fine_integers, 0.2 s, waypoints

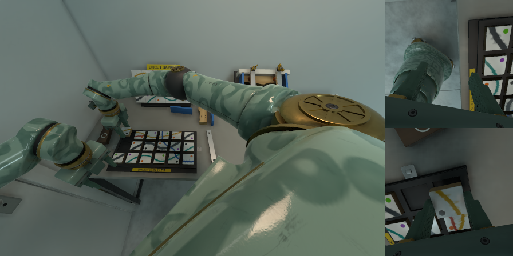R 587 -107 56, -1 1 -100, 66 -75 -1, 45. L 421 37 103, -1 0 -100, 40 -92 0, 64. Base. Head -47 52. Camera 109 -55 532, 42 -46 -78, -73 -68 0
58700,-10677,5580,-29297,-10982,96,4493,42054,3710,10265,-30754,-6408,139,6382,0,0,0,-8230,8999

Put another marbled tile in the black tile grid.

58803,-10745,4962,-29305,-10998,38,3498,42029,3691,10267,-30758,-6410,144,6382,7,18,3,-8228,8999
